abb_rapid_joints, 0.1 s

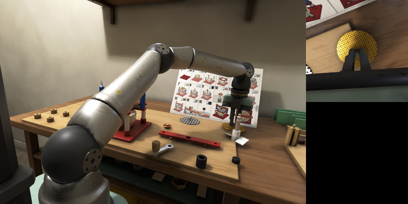R joints 4 56 -57 65 45 80 -40, 592 -335 846, 0 0 -100, -26 -97 0, 11. Torso joints 358. Base. Camera -199 -274 1117, 89 37 -26, 39 -92 5
MoveAbsJ [4.3,55.7,-56.9,65.2,44.7,79.8,-39.8], vmax, fine, tool0;
g_MoveTo 10.9;
Set_torso [357.9];
Set_base [0.0,0.0,0.0];

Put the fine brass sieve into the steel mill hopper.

MoveAbsJ [1.4,53.6,-59.2,67.5,44.4,80.9,-39.9], vmax, fine, tool0;
g_MoveTo 0.2;
Set_torso [356.9];
Set_base [0.0,0.1,0.0];
